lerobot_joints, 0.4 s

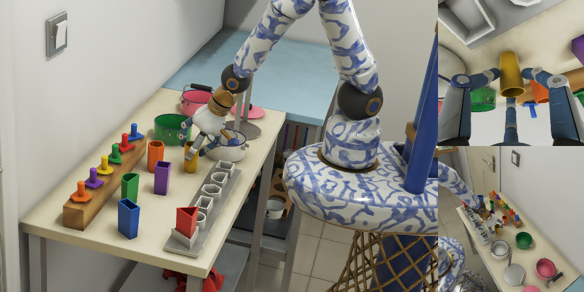R joints -21 23 -32 136 17 3 -34, 455 -97 62, 34 -23 -91, 93 23 28, 41, tips 0 -29 146, 25 14 146, -24 14 146. Torso joints 509. Base. Camera 687 1508 885, -17 -88 -44, -99 14 10
{"j1.pos": -21.5, "j2.pos": 23.0, "j3.pos": -31.7, "j4.pos": 136.2, "j5.pos": 16.7, "j6.pos": 2.7, "j7.pos": -33.9, "grip.pos": 29, "thumb_x.pos": 0.0, "thumb_y.pos": -28.7, "thumb_z.pos": 146.3, "index_x.pos": 24.6, "index_y.pos": 14.4, "index_z.pos": 146.4, "middle_x.pos": -24.4, "middle_y.pos": 14.1, "middle_z.pos": 146.4, "t1.pos": 508.8, "forward.pos": 0.0, "left.pos": 0.0, "turn_left.pos": 0.0}

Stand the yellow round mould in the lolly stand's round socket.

{"j1.pos": -21.5, "j2.pos": 23.0, "j3.pos": -31.7, "j4.pos": 136.2, "j5.pos": 16.7, "j6.pos": 2.7, "j7.pos": -33.9, "grip.pos": 16, "thumb_x.pos": 0.0, "thumb_y.pos": -24.0, "thumb_z.pos": 145.8, "index_x.pos": 19.4, "index_y.pos": 11.1, "index_z.pos": 146.0, "middle_x.pos": -20.0, "middle_y.pos": 11.9, "middle_z.pos": 146.4, "t1.pos": 508.8, "forward.pos": 0.0, "left.pos": 0.0, "turn_left.pos": 0.0}
